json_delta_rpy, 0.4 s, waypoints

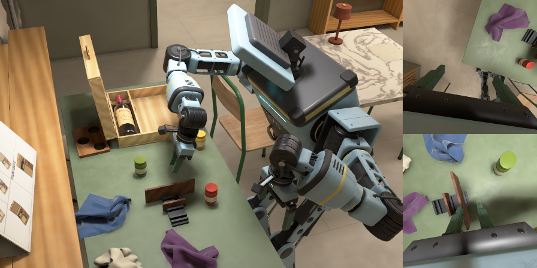R 520 -45 131, 32 -4 -95, -16 -99 -1, 32. L 400 381 284, 0 0 -100, 0 -100 0, 110. Base. Camera 958 1020 1192, -35 -70 -62, -90 43 3

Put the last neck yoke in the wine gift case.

{"right": {"position": {"x": 28.2, "y": 67.8, "z": -26.5}, "rotation": {"roll": 0.0, "pitch": -0.9, "yaw": 2.7}}, "left": {"position": {"x": -0.1, "y": 0.1, "z": -0.3}}}
